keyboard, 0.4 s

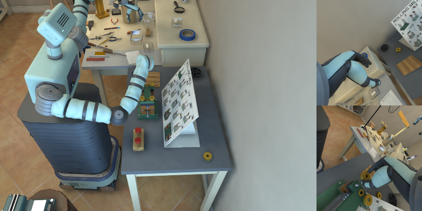R -100 917 1007, 2 100 -1, -28 2 96, 12, tips 13 23 104, 12 57 105, 6 37 53. L -138 731 1309, 0 100 0, -99 0 -14, 48, tips 13 -9 104, 17 -69 106, 4 -70 105. Base. Camera 1113, 0 75 66, 100 0 0

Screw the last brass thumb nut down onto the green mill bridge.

R> d10 f11 s13 i1 q3 j1 x12
